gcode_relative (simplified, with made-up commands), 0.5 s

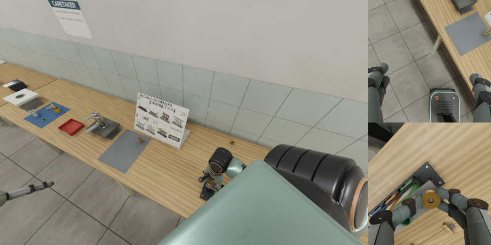R 239 -299 973, 0 0 -100, 99 -12 0, 20, tips 0 -19 145, 12 18 146, -12 19 146. L 500 302 1207, 42 -6 -91, -2 -100 5, 126, tips 0 75 145, 12 -74 147, -12 -74 147. Base. Head -35 47. Camera 116 -46 1677, 56 -39 -73, -58 -82 0

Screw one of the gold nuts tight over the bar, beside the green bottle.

T1 G91 G1 X1.7 Y1.3 Z-0.1 A0.0 B-0.2 C-60.9 S5.3
T2 G91 G1 X0.3 Y0.1 Z-0.2
